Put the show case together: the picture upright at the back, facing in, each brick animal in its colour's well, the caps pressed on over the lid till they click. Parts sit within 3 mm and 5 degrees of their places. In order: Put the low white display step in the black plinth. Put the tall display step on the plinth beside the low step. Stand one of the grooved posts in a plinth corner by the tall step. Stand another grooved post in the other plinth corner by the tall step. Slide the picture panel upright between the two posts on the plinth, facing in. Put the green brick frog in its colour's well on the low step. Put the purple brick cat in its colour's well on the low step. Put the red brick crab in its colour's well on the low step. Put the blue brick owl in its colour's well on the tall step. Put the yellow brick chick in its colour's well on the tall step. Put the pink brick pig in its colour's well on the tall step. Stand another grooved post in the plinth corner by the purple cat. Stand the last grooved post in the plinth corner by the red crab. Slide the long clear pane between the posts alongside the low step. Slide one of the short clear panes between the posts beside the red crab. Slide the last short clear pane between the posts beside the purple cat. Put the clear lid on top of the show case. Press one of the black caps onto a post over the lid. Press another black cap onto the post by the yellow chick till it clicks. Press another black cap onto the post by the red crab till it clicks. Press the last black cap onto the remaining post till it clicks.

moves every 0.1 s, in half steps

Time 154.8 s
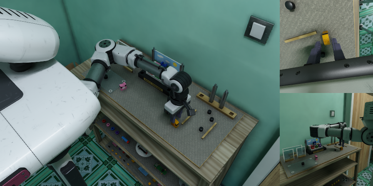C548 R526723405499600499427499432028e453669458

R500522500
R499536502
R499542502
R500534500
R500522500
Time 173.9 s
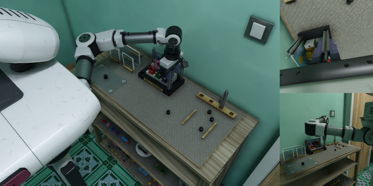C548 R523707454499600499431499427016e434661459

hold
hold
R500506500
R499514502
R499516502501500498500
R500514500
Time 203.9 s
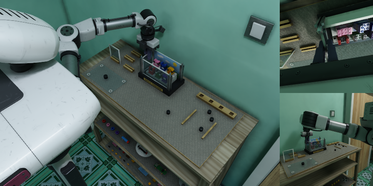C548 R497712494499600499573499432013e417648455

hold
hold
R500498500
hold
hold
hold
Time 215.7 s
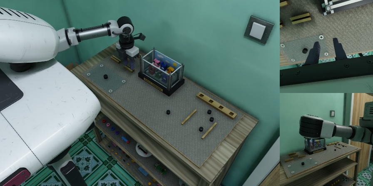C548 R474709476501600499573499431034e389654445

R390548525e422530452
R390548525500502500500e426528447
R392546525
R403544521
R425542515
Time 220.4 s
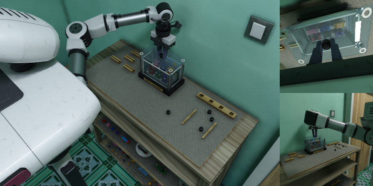C548 R514696478499600498573499431021e428645456

hold
hold
hold
R497506501
R497512501
R500518500
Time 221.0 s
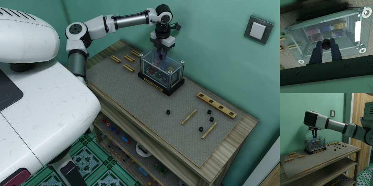C548 R514698479500600498573499431021e428647456

R500518500
R500520500
R500518500
hold
R500504500
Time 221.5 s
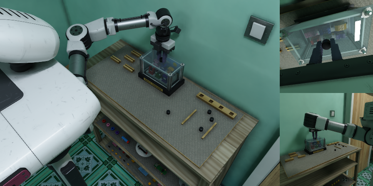C548 R514702478500600498573499431021e428649457

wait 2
R500502500502500501510
R500502500502500501506
hold
R500502500500500500500
hold
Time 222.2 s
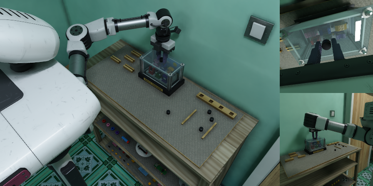C548 R514702478500600498573499431027e428649457

hold
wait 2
R500480500e500484496
R501462498e502472492
R508456482500506500500e506478494
R521462459500516500500e514482496
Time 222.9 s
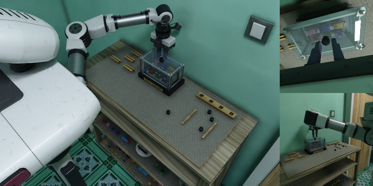C548 R514696477500600499572499430027e428645456

R538480427500528500500e524488498
R550498402500536500503e535492499
R558508388500542500500e545504502
R559510386500544500500e555504501
R558524388500544500500e562510500
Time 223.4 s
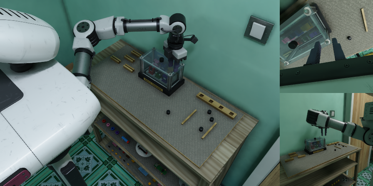C548 R526695456499600499549500413030e438644456

R557540390498542499500e564514499
R555552393498540499500
R553558397498540499500
R552560399500538500500e578530491
R550562398500538500500e581528486
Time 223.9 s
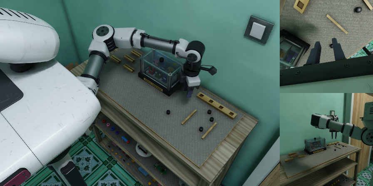C548 R540706428499600499514499401030e457650455

R553560397498538499500e584532481
R551560400498538499500e582534477
R544556413498534499500e577530472
R536550428500528500500
R523542455500518500500
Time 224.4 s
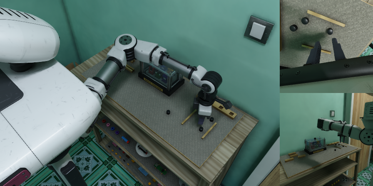C548 R553723401499600499479498402030e478658448

R511534481
R504518497
R500506500
hold
hold
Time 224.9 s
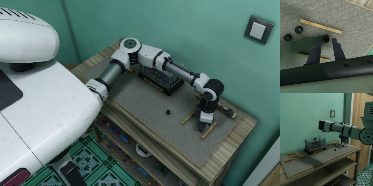C548 R555728399499600499476498403030e480661447

R500516500499500497500
R498532499
R497536501
R500530500e503510499
R500518500
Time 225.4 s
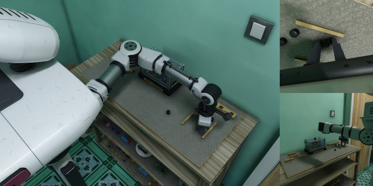C548 R555735399500600498476498403030e480664448

hold
hold
R500498500500500500470
hold
hold
hold
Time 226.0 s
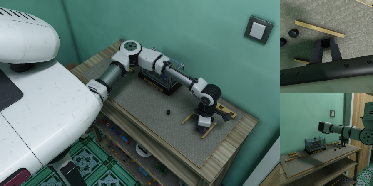C548 R554735399500600498476498403017e480664448

hold
hold
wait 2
R498482503
R494462510
R480444535
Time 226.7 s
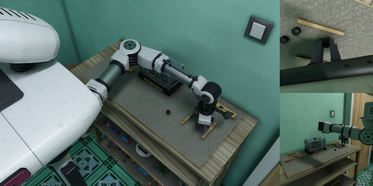C548 R554731400500600498476498403017e479662448

R466434561e441464524
R453428584e423458528
R446428592e415460526
R445428595
R445428595
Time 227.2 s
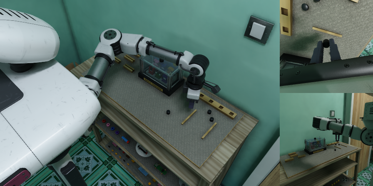C548 R542713420500600498476498403017e459653455

R446428593
R446428593502498501500e426468505
R445432595e431468500
R447438594e436476499
R454462582e449494501
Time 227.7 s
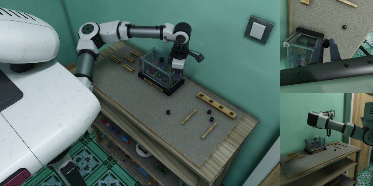C548 R528695445500600499477499403017e440647456

R463490566e460506503
R478516540e476510502
R490524517
R498518503
hold
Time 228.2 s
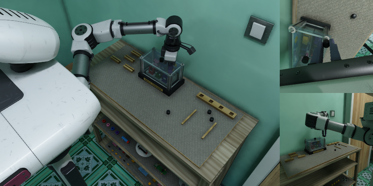C548 R523696454500600499477499403017e434649457

hold
R500500500
hold
R500506500
R500512500499498502500
R499516502
R499514502
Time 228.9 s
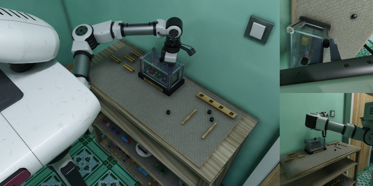C548 R523698454499600498477498403017e434650457

R500514500
R500514500
R500512500
hold
hold
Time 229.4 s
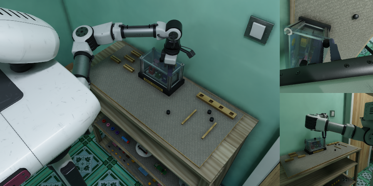C548 R523701454500600498477498403017e434651458

R500510500
R500516500
R498522499
R500526500
hold
R500524500
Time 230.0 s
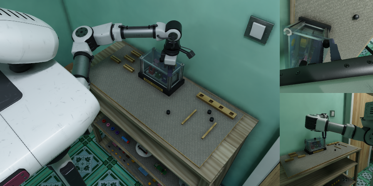C548 R523701454500600499478499403017e434652458

hold
hold
hold
R499514502
R499506502
